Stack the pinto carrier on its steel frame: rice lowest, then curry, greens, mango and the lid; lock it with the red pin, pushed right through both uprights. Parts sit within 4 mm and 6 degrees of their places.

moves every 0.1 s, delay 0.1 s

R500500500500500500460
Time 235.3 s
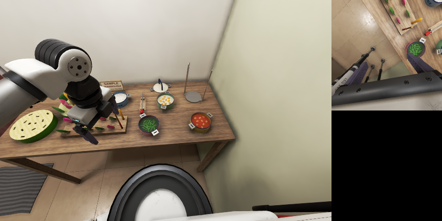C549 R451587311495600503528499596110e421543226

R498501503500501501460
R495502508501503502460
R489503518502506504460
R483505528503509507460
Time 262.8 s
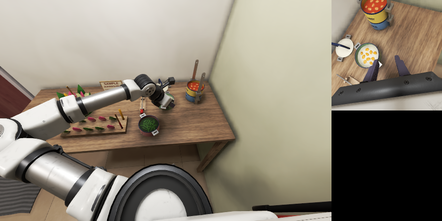C549 R504618362544580540567500426044e412563271

R471510453502505496500
R472510453502505497500
R473512455501504497500
R476512459501504497500
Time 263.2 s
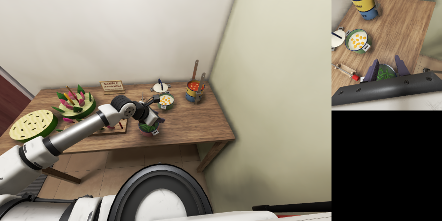C549 R492622342550576540562500422044e411573240

R482510470501503498500
R489507481500502499500
R495504492
R498502498
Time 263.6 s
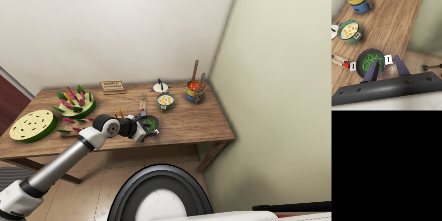C549 R485625331554574540560500420044e415578225

hold
R500500500
R501501501
R503505504501501500500
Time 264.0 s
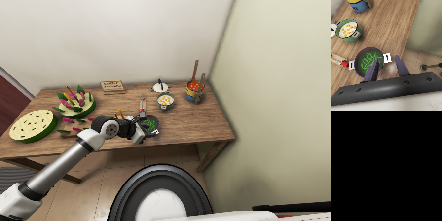C549 R485626331554575539560499420044e415578225

R506510507
R509516507
R509519507
R506516505
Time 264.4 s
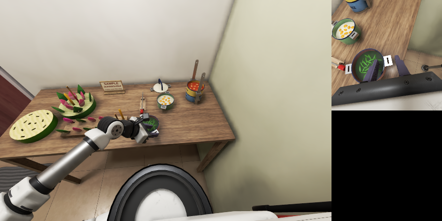C549 R488632333554574539559500419044e413580231

R503510503
R501505501
hold
hold
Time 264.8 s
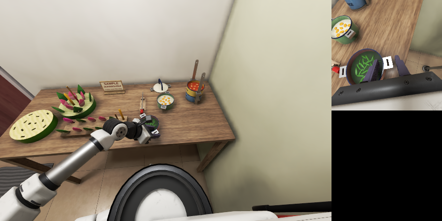C549 R489635334554574540559500419044e413582232

R500499500500500500460
R500499500500500500460
R500500500500500500460
hold
hold
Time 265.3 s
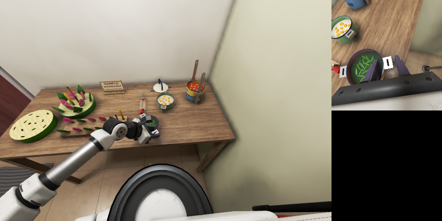C549 R489634334554574539559500419038e413582232

R500500500500500500469
hold
hold
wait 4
R500494500
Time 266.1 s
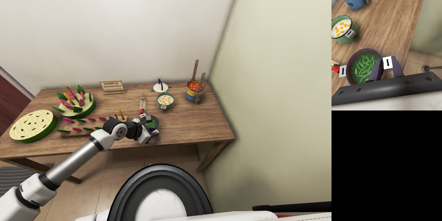C549 R489635334554574539559500419026e413582232

R501487501
R503476504501501500500
R506466508501503500500
R513459516501505500500
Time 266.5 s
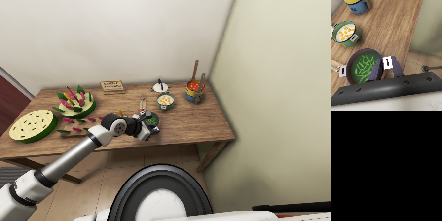C549 R490625336555574538557500418026e412577235

R519458524501507500500
R524462531501509500500
R526467535501509500500
R528470537501509500500
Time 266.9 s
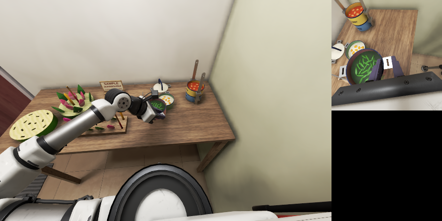C549 R500609348559574531547500412026e410570257

R529472538501509500500
R530474538501510500500
R529474538501510500500
R529473538501509500500
